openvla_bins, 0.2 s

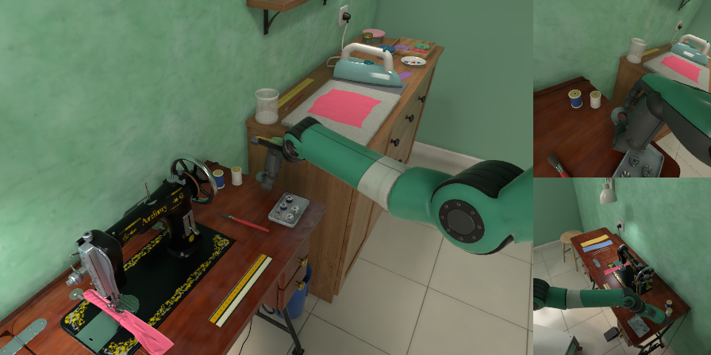R -1 -1 1007, -31 71 63, 9 -64 77, 25, tips 25 26 134, 25 88 136, 8 56 80. Camera 1437, 0 -79 -61

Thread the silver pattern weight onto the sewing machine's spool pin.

127 122 122 128 122 124 22 128 128 128 128 128 128 128 128 128
